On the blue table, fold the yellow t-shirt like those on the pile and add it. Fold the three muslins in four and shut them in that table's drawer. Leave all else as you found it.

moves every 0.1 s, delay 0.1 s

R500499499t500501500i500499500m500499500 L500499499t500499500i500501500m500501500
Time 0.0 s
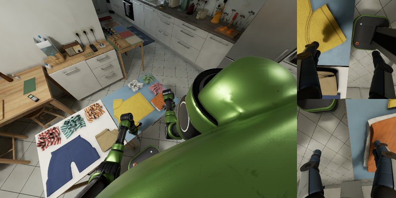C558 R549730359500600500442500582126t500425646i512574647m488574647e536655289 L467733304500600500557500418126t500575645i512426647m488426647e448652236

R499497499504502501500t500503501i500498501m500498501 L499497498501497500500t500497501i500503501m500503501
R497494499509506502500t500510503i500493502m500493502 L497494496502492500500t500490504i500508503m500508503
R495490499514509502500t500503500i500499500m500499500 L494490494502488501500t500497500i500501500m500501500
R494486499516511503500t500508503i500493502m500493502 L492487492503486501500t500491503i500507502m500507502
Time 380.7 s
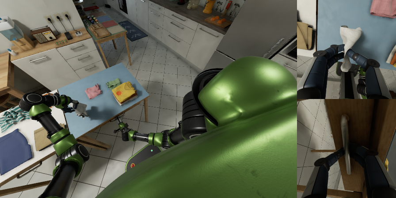C558 R432719337443514581492401511000t500491645i512508647m488508647e537655276 L370658332493599513574497567000t500508642i512491645m488490645e414637253

Rt500507497i500494497m500494497
Rt500516492i500488494m500488494
Rt500523486i500482490m500482490
hold
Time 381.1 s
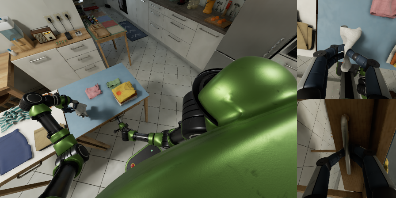C558 R431719337443514581492401511000t500496644i512503645m488503645e537654276 L370658332493599513574497567000t500508642i512491645m488490645e414637253

hold
Ri500485492
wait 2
R503498496
R505498494
R507498491
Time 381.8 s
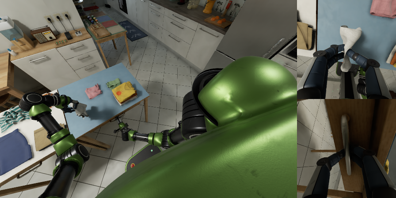C558 R432719337443514581492401511000t500498643i512502645m488502645e537654276 L370658332493599513574497567000t500508642i512491645m488490645e415637253

R509498488
R511499485
R512499484
R512498483
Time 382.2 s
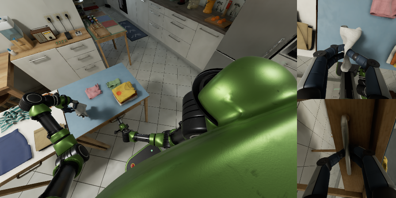C558 R434719334443514581492401511000t500498643i512502645m488502645e540655275 L370658331493599513574497567000t500508642i512491645m488490645e415637253

R512498483
R513499482
R513498482
R514498481
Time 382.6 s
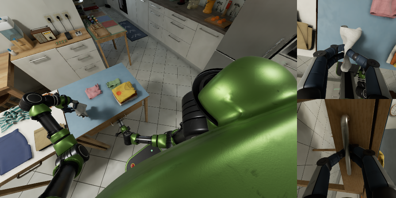C558 R437719330443514581492401511000t500498643i512502645m488502645e544655275 L370658332493599513574497567000t500508642i512491645m488490645e415637253

R514498480
R515498480
R515499480
R515499480
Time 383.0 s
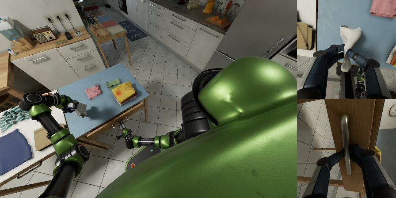C558 R441719324443514581492401511000t500498643i512502645m488502645e548654275 L370658332493599513574497567000t500508642i512491645m488490645e415637253

R515498480
R515498480
R515498480
R514499480
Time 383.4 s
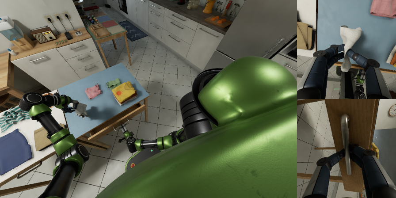C558 R445719318443514581492401511000t500498643i512502645m488502645e552654275 L370658332493599513574497567000t500508642i512491645m488490645e415637253

R514499481
R513498482
R513498483
R512498484
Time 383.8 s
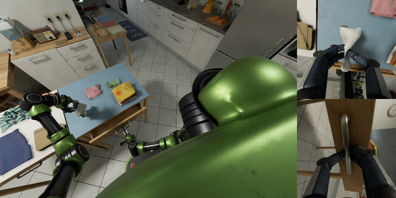C558 R449719312443514581492401511000t500498643i512502645m488502645e556654277 L370658332493599513574497567000t500508642i512491645m488490645e414637253

R511498485
R510498487
R509499488
R508499490
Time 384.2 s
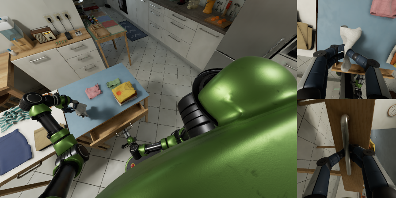C558 R452719307443514581492401511000t500498643i512502645m488502645e558653278 L370658332493599513574497567000t500508642i512491645m488490645e414637253

R507499491
hold
hold
hold
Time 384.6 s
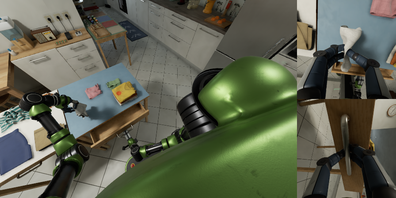C558 R454719305443514581492401511000t500498643i512502645m488502645e558653280 L370658332493599513574497567000t500508642i512491645m488490645e414637253

hold
R504498496
R506498492
R509498488
R511499486
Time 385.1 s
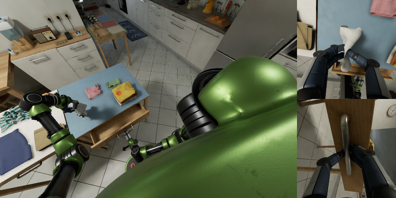C558 R455719303443514581492401511000t500498643i512501645m488502645e559653280 L370658332493599513574497567000t500508642i512491645m488490645e414637253

R512499484
R512498483
R512498483
R512498484
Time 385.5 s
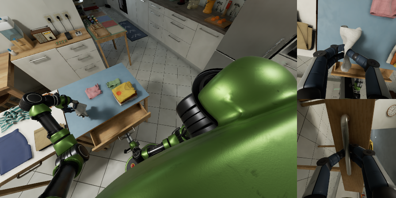C558 R458719299443514581492401511000t500498643i512501645m488502645e560653282 L370658332493599513574497567000t500508642i512491645m488490645e414637253

R512499484
R512499485
R511499485
R511498486
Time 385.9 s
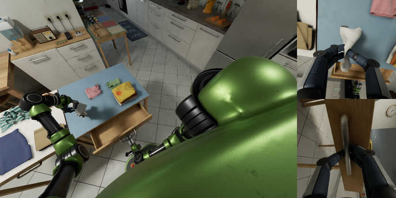C558 R462719294443514581492401511000t500498643i512501645m488502645e560652284 L370658332493599513574497567000t500508642i512491645m488490645e414637253

R510498486
R509499488
R507499491
hold
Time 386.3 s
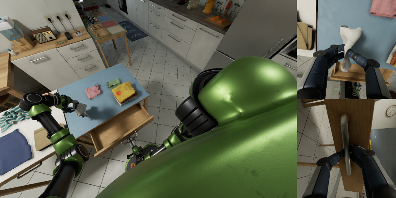C558 R464719290443514581492401511000t500498643i512501645m488501645e559652286 L370658332493599513574497567000t500508642i512491645m488490645e414637253

hold
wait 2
R503499496
R506499492
R508499490
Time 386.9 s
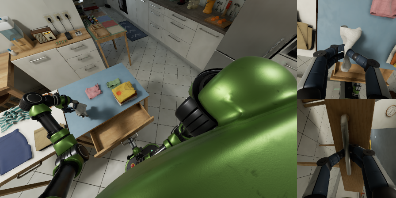C558 R465719289443514581492401511000t500498643i512501645m488501645e559652287 L370658332493599513574497567000t500508642i512491645m488490645e414637253

R508498489
R508498489
R508499489
R508499489
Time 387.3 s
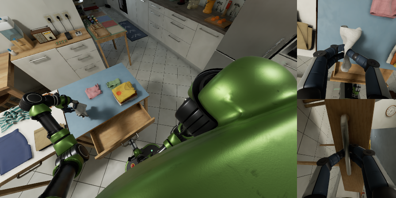C558 R467719286443514581492401511000t500498643i512501645m488501645e558652288 L370658332493599513574497567000t500508642i512491645m488490645e414637253

R507499491
R505499493
hold
hold
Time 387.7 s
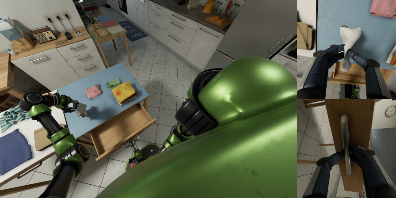C558 R469719283443514581492401511000t500498643i512501645m488501645e557652289 L370658332493599513574497567000t500508642i512491645m488490645e414637253

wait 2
Rt500508496i500495497m500495497
Rt500496502i500503502m500503502
Rt500488502i500512502m500512502
Rt500485501i500515501m500515501
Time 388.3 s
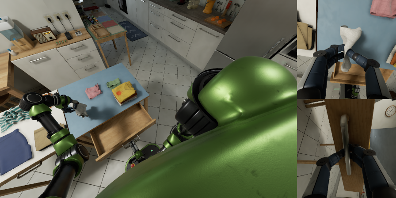C558 R469719283443514581492401511000t500495644i512503646m488503646e557652289 L370658332493599513574497567000t500508642i512491645m488490645e414637253

Rt500488501
hold
hold
R501499500t500499500
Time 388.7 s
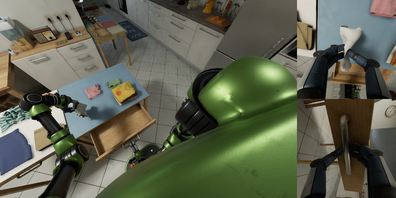C558 R469719283443514581492401511018t500482645i512517646m488517646e557652289 L370658332493599513574497567000t500508642i512491645m488490645e414637254

Rt500491500i500509500m500509500
hold
hold
hold
hold
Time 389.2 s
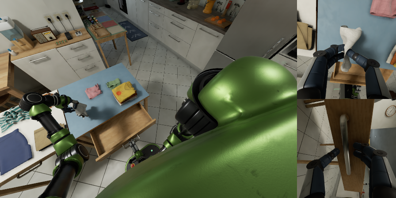C558 R469719283443514581492401511034t500474645i512525646m488525646e557652289 L370658332493599513574497567000t500508642i512491645m488490645e414637254

hold
R503500496
R508500489
R512500483t500499500i500501500m500501500
R514499480
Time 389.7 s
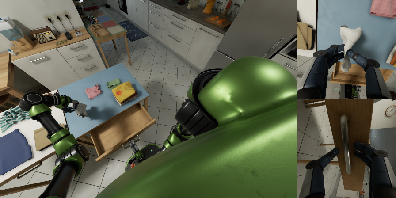C558 R470719282443514581492401511036t500473645i512526646m488526646e557652289 L370658332493599513574497567000t500508642i512491645m488490645e414637254

R512495483498500500500
R508488490495500499500
R504479496491501498500
R502470501490501497500
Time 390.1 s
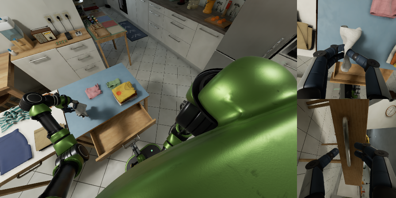C558 R474717276443516581492401513038t500472645i512527646m488527646e555652291 L370658332493599513574497567000t500508642i512491645m488490645e414637254

R501464502489502497500
R501461503490502497500
R501461503490502497500 L503499498
R501463504490501497500 L506499494
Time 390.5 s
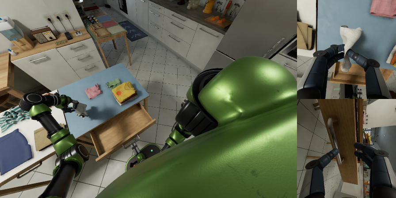C558 R474707277445528579488404525038t500472645i512527646m488527646e562650295 L370658332493599513574497567000t500508642i512491645m488490645e414637253

R501466506489503499500 L511499490501501500500
R501470509488506503500 L515499487
R499473513486508506500 L518499485502501500500
R498475518486509507500 L520499483
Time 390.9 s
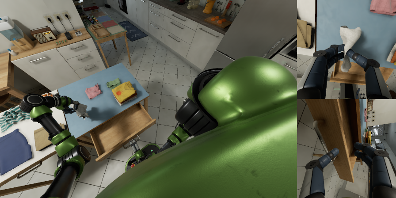C558 R475697278448537577487408536038t500472645i512527646m488527646e568648297 L372658330493599513574497567000t500508642i512491645m488490645e416639251

R497476525485510508500 L522499481
R496476530485510508500 L524499480501501500500
R496477535485510508500 L525500479
R495478538486510508500 L526500479501501500500
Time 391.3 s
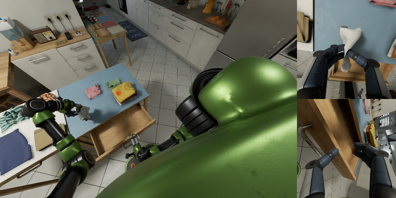C558 R474688286453548574500416554038t500472645i512527646m488527646e577646294 L379658324493599515575496566000t500508642i512491645m488490645e421643246

R495479540486510508500 L527499479501501500500
R496480542486510509500 L527499480501501500500
R497481543486511509500 L528499481501501500500
R499483543486511508500 L528500483501501500500
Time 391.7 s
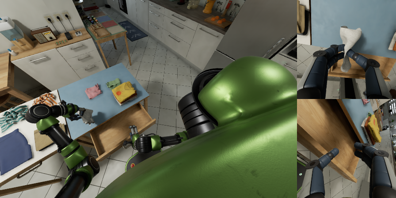C558 R472682299457556570514427567038t500472645i512527646m488527646e584644280 L388658317492598516576495565000t500508642i512491645m488490645e427647240

R500484541485511508500 L528500484
R503486539485510508500 L529500487501501499500
R505488536486511508500 L532500489501502498500
R509489535488512508500 L536501491502502498500
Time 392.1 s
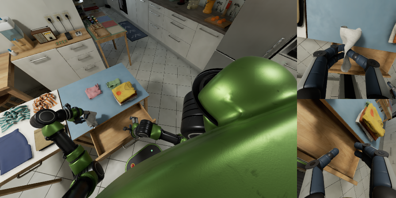C558 R472677313460565565529441576038t500472645i512527646m488527646e580646263 L397658312493598518576494564000t500508642i512491645m488490645e433650234

R513490535489514507500 L540502493
R517491537489515506500 L543503495502502498500
R520491539489515506500 L545503497
R524492540489515506500 L546504498501502498500
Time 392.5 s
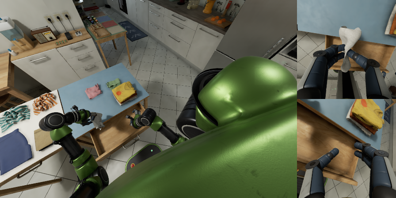C558 R475674325463570561544455578038t500472645i512527646m488527646e570647254 L409659310495598520577492563000t500508642i512491645m488490645e440653229

R527492542489515506500 L547504501501502498500
R529492543490515506500 L547505503
R531492544490515506500 L545505505502502498500
R533493544490515506500 L543506507
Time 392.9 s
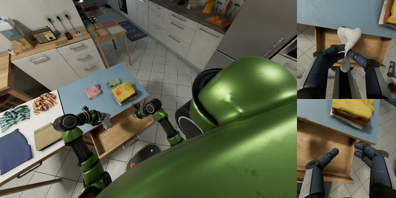C558 R484671339468576557560469574038t500472645i512527646m488527646e558650252 L424660311497598521579490561000t500508642i512491645m488490645e445654224

R534493544489515506500 L541506510502502498500
R534494543489516506500 L541507512501502498500
R534494542489516506500 L541509514501502497500
R533494540489515506500 L542511517501502497500
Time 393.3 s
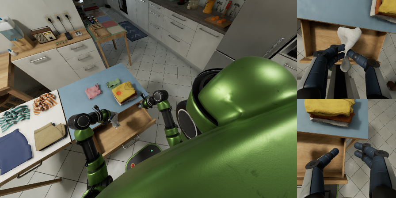C558 R494669353472580553574483566038t500472645i512527646m488527646e547653259 L438662314499598522580488559000t500508642i512491645m488490645e448654221

R532494538489515506500 L543514518501502497500
R530495535489515505500 L543515519501502497500
R528496532489515505500 L541515518501502497500
R525496529489515505500 L538514518501502497500
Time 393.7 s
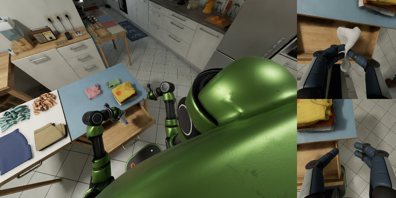C558 R505668366475585546585496553038t500472645i512527646m488527646e542655271 L452667320502597522580485557000t500508642i512491645m488490645e449654221

R521496525490515506500 L533513515501502497500
R517496521490515506500 L527511512500502497500
R512497515491513505500 L519507508500502498500
R507497508 L511503504
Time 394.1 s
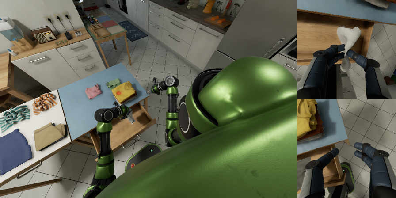C558 R513667375476589540592508538038t500472645i512527646m488527646e541654281 L464672325506597523581482556000t500508642i512491645m488490645e450654223

L505501501501501499500
hold
hold
hold
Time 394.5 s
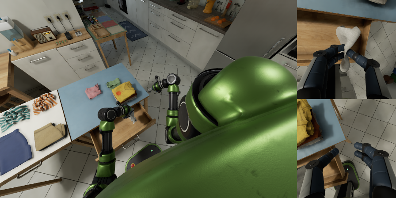C558 R514667377476590537594512531038t500472645i512527646m488527646e541654284 L467673326507597523582481554000t500508642i512491645m488490645e450654224

hold
hold
hold
R499499498
hold
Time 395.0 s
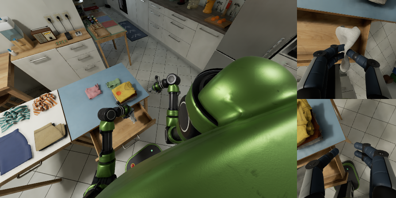C558 R514667377477590537594512531038t500472645i512527646m488527646e542654284 L467673327507597523582481554000t500508642i512491645m488490645e450654224

hold
hold
L503503501501501499500
L507507503
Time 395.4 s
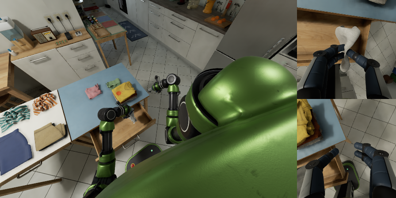C558 R514667377477590537594512531038t500472645i512527646m488527646e542654283 L467673327507597523582481554000t500508642i512491645m488490645e451654224

L511512506502502498500
L515515508502502497500
L517517510503502497500
L519519511503502497500
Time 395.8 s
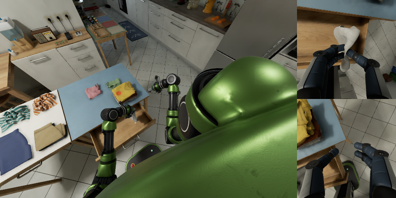C558 R514667377477590537594512531038t500472645i512527646m488527646e542654283 L471677329510596525582478552000t500508642i512491645m488491645e451654224

L520520511502502497500
L521520511502503497500
L520520511502502497500
L519519511503502497500
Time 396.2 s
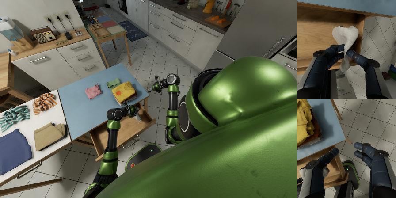C558 R514667377477590537594512531038t500472645i512527646m488527646e542654283 L477683333514595526583474549000t500508642i512491645m488491645e451654225

L519518511503502496500
L519516511503501496500
L519516510502501495500
L519515510502501495500
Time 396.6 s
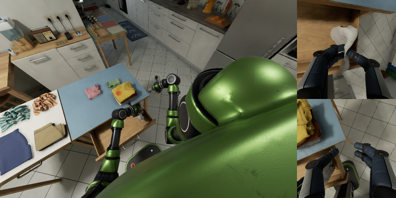C558 R514667377477590537594512531038t500472645i512527646m488527646e541654283 L484690337518594529583470547000t500508642i512491645m488491645e452653227

L516516508502501495500
L511515506502500495500
L506515502502500496500
L501514499502500497500
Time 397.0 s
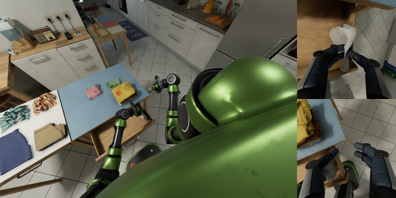C558 R514667377477590537594512531038t500472645i512527646m488527646e541654283 L489695340524592530581464546000t500508642i512491645m488491645e452653229

L497514497503501497500
L494514495
L492515494
L490515492500500499500
